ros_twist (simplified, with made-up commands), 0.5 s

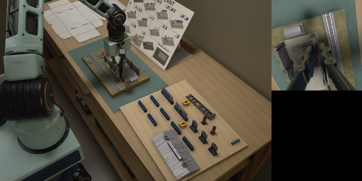R 430 249 71, 0 0 -100, -100 1 0, 13. Base. Camera 22 -524 871, 37 58 -73, 83 -55 -2

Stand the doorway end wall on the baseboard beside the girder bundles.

twist: {linear: {x: 0.013, y: -0.040, z: 0.077}, angular: {x: 0.00, y: 0.00, z: 0.00}}
gripper: {position: 0.012}
cmd_vel: {linear: {x: 0.000, y: 0.000}, angular: {z: 0.000}}
